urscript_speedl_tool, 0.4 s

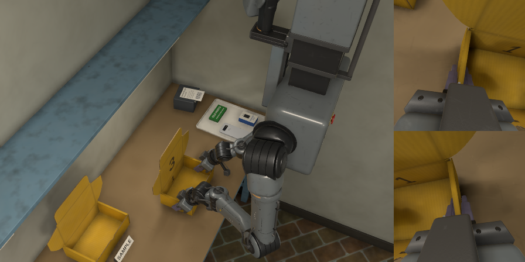R 33 1576 1200, -50 83 23, 41 0 91, 13. L -59 1575 994, -51 83 23, 41 -1 91, 13. Base. Camera 1603, 1 74 67, 100 -2 0

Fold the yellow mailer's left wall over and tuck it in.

speedl(in_tool([0.000, 0.000, 0.000, 0.00, 0.00, 0.00]), a=5) # right
rq_move(146) # right
speedl(in_tool([0.000, 0.000, 0.001, 0.00, 0.00, 0.00]), a=5) # left
rq_move(145) # left
set_base([0.000, 0.000, 0.000])
